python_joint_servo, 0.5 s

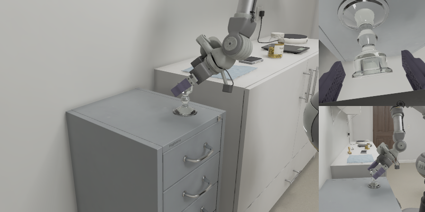R joints 31 53 27 130 11 -49 -28, 539 -62 29, 75 -9 -65, 12 99 0, 94. Torso joints 169. Camera 248 891 341, 34 -87 -36, -93 -36 -1
arm.servo_j([0.547, 0.918, 0.463, 2.272, 0.186, -0.864, -0.481])
arm.gripper.move(0.094)
torso.move(0.169)

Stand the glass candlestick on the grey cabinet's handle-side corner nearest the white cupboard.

arm.servo_j([0.589, 0.815, 0.493, 2.438, 0.195, -0.900, -0.460])
